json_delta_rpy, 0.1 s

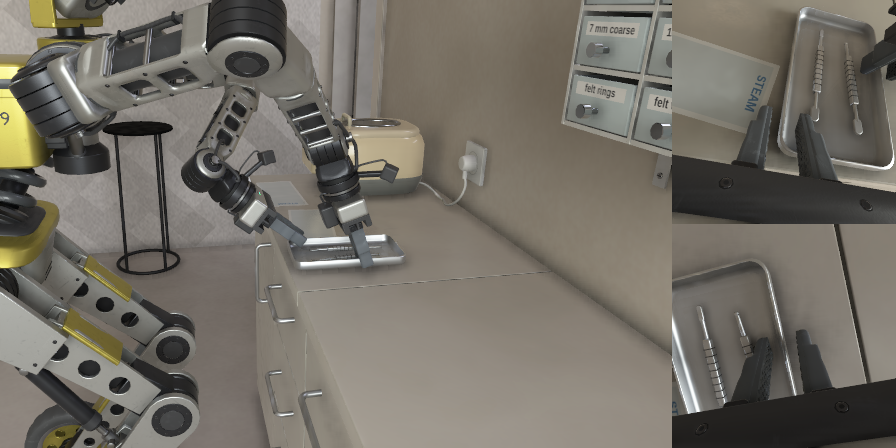R 498 -194 23, 34 -1 -94, -3 -100 0, 24. L 403 -84 23, 79 -3 -62, -3 -100 0, 24. Camera 211 -1076 415, 24 91 -34, 97 -25 4

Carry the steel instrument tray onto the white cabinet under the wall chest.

{"right": {"grip": 0.00}, "left": {"grip": 0.00}}
